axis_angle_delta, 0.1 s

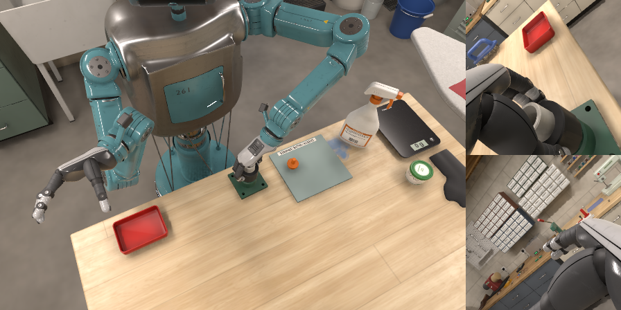R 495 -388 389, 94 -33 2, -33 -94 4, 96, tips 15 -12 123, 21 106 124, 4 106 125. L 428 35 83, 1 0 -100, -18 98 0, 51, tips 15 -13 125, 22 -78 125, 4 -78 125. Base. Camera 834 -241 963, -46 25 -85, 47 88 1

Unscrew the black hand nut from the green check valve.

right position: 0.0 0.0 0.0
left position: 0.0 0.0 0.0; rotation: 0.00 0.00 1.00 0.5; gripper: 3.7; thumb: -0.1 0.0 0.0; index: 0.1 0.0 0.0; middle: 0.1 0.0 0.0
base: 0.0 0.0 0.0
